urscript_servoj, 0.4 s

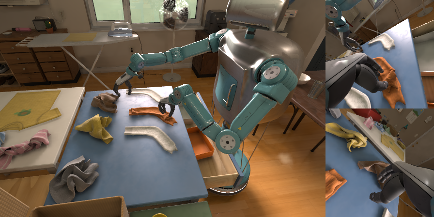R joints 73 19 -53 62 36 -68 31, 702 -166 187, 0 0 -100, 100 6 0, 45, tips 15 17 124, 21 77 125, 4 77 125. L joints 46 21 -48 112 40 -80 8, 464 19 158, 0 -1 -100, -61 79 -1, 28, tips 15 -26 124, 21 -68 126, 4 -68 125. Torso joints 252. Base. Camera 604 742 785, -12 -77 -63, -99 15 1
servoj([1.2799, 0.3249, -0.9276, 1.0874, 0.6359, -1.1818, 0.5396]) # right
rq_move(136) # right
set_thumb([0.015, 0.017, 0.124]) # right
set_index([0.021, 0.077, 0.125]) # right
set_middle([0.004, 0.077, 0.125]) # right
servoj([0.8111, 0.3626, -0.8448, 1.9582, 0.6985, -1.3937, 0.1370]) # left
rq_move(181) # left
set_thumb([0.015, -0.026, 0.124]) # left
set_index([0.021, -0.068, 0.126]) # left
set_middle([0.004, -0.068, 0.125]) # left
set_torso([0.252])
set_base([0.000, 0.000, 0.0000])

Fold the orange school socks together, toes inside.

set_middle([0.004, 0.076, 0.125]) # right
servoj([0.8035, 0.3589, -0.8647, 1.8971, 0.7273, -1.3208, 0.0433]) # left
rq_move(179) # left
set_index([0.021, -0.069, 0.126]) # left
